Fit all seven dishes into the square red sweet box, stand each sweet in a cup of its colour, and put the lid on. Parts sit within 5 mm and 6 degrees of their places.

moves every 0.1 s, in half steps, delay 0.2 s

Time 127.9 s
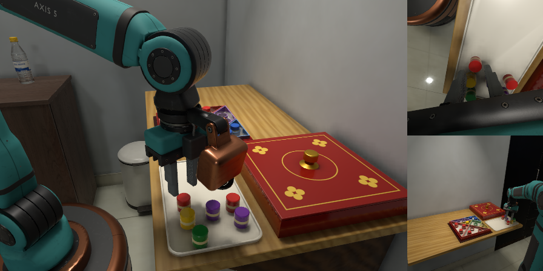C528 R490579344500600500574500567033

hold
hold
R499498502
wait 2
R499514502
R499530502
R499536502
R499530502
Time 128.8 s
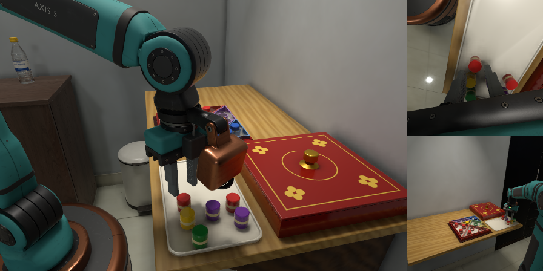C528 R490580344500600500574500567033

R497518501
hold
hold
hold
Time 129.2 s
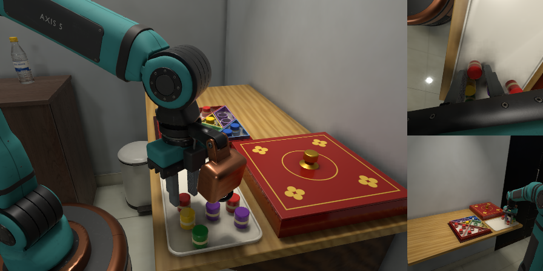C528 R490586345500600500574500567033

R499496502500500500490
hold
hold
R497498501
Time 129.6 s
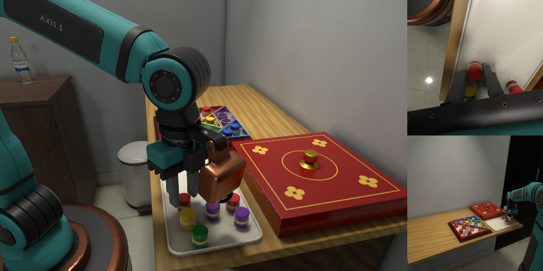C528 R490586345500600500574500567026

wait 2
R499476504
R498454513
R495436543
R493436575
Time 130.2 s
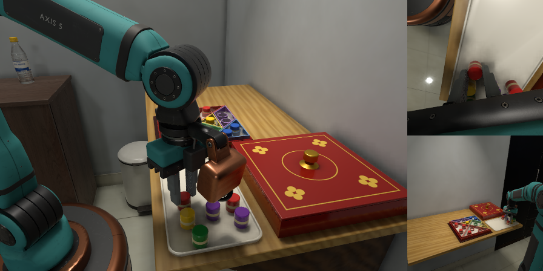C528 R490583345500600500574500567026

R491454603
R490474619
R488492627
R489498630
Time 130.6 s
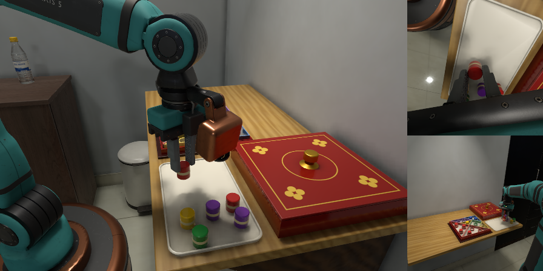C528 R489574358500600500574501567026

R488498632
R488498632
R489500630
R489500630
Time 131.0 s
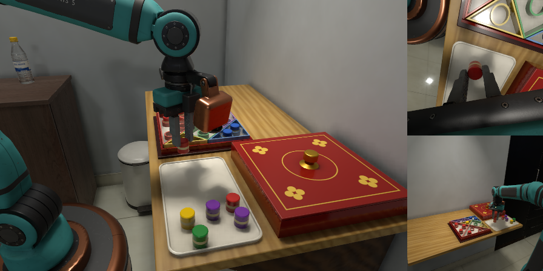C528 R487574384500600499574501567026

R489500630
R489500630
R488500627
R490502621
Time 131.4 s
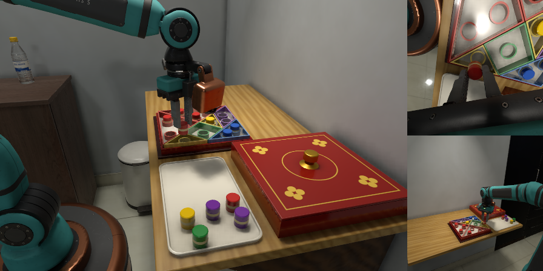C528 R485574408500600499574501567026

R491506598
R493510570
R496508538
hold
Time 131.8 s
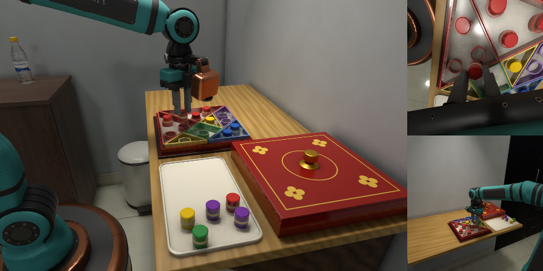C528 R484575426500600500574500567026

hold
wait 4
R498498496
hold
hold
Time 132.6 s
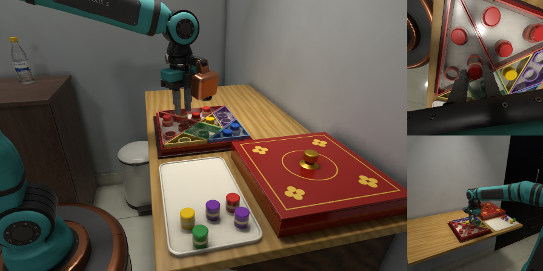C528 R484575428500600500574500567026

hold
R499512502
R499526502
R498534499
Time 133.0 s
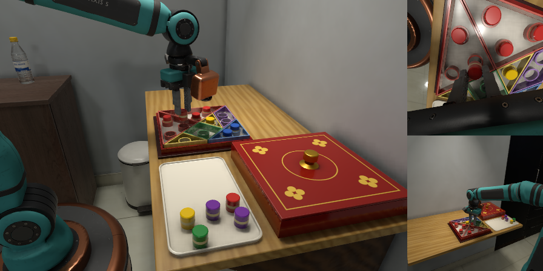C528 R484576428500600500574500567026

R498532499
R498526499
R498522499
R498512499
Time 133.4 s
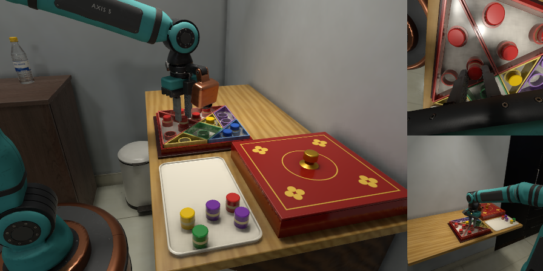C528 R484582428500600500574500567026

R498504499500500500510
R498498499500500500507
hold
hold
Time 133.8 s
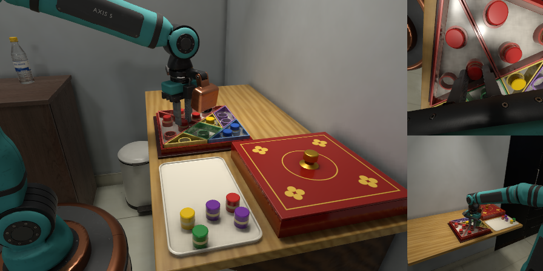C528 R484584428499600500574500567036

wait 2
R499480494
R500462486
R502456451
R505466414
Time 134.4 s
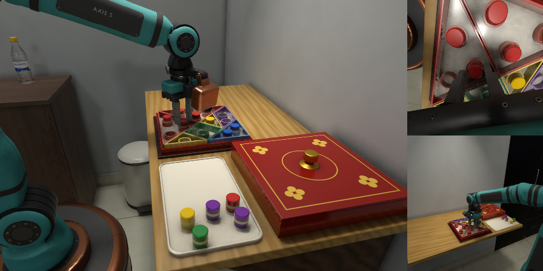C528 R484581427499600500574500567033

R507480386
R508492377
R510498374498500499500
R509498373
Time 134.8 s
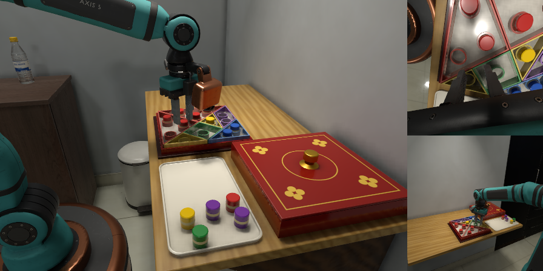C528 R485577412499600501574500567033

R509498373
R509498373
R510500374
R512500373
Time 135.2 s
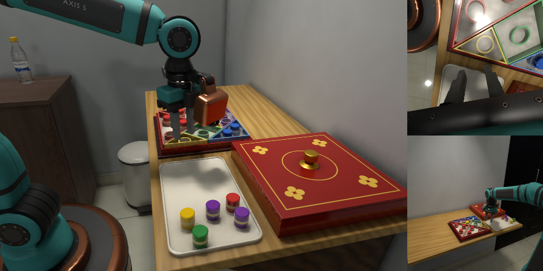C528 R487577390500600501574499567033

R510498371
R509498373
R509498373
R509500373
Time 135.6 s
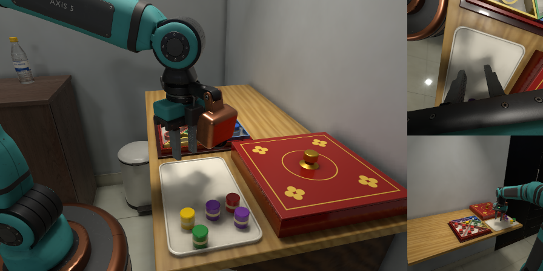C528 R489577365500600501574499567033

R509502376
R508504385
R507508408
R505512436
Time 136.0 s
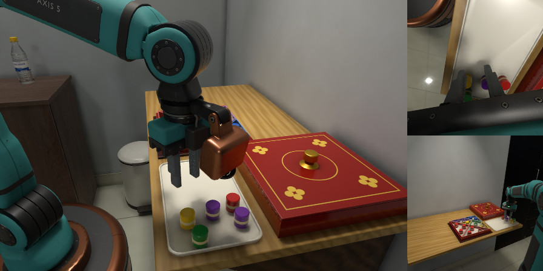C528 R491577345500600501574499567033

R501510467
hold
hold
hold
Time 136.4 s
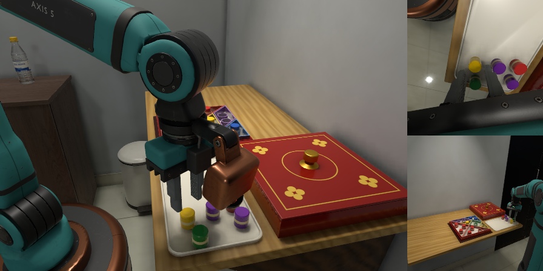C528 R492579334500600500574500567033

R500498500
hold
hold
hold
hold
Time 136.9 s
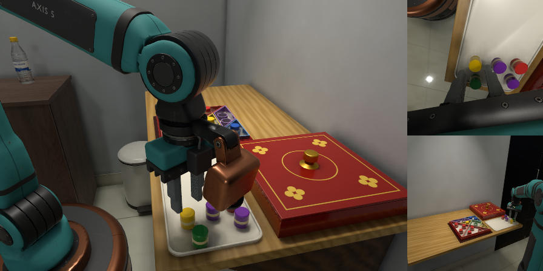C528 R492579334500600500574500567033

R499498502
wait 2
R498512503
R498528503
R498536503
R499530502
R497518501
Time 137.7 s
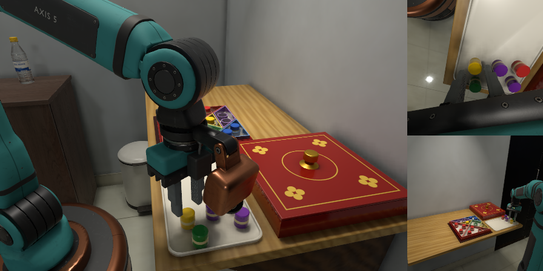C528 R492583334500600500574500567033

hold
hold
hold
R499498502500500500490
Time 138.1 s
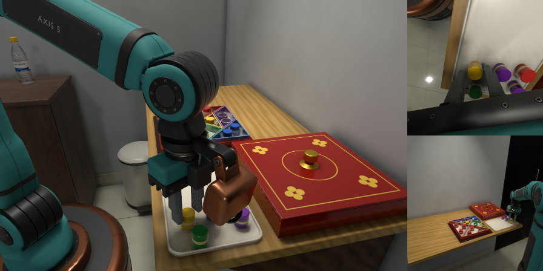C528 R492586334500600500574500567033

hold
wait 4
R498476503
R497456512
R495438540
